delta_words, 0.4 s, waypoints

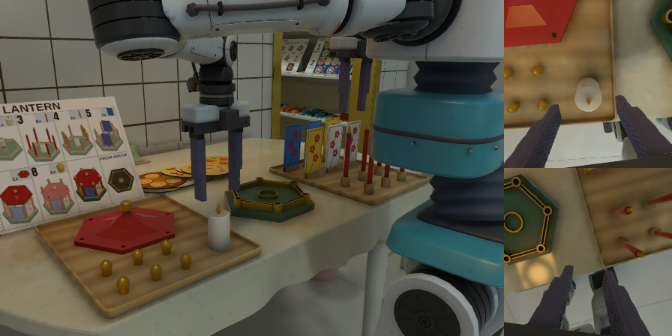R 255 134 1016, -1 100 0, 96 1 28, 40. L -64 259 737, 0 100 0, 70 0 71, 74. Base. Camera 391, 0 28 96, 100 -1 0

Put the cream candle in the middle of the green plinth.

R right 78 down 43 away 51 cw 16 tipright 1 L up 1 tipaway 0 B500500500
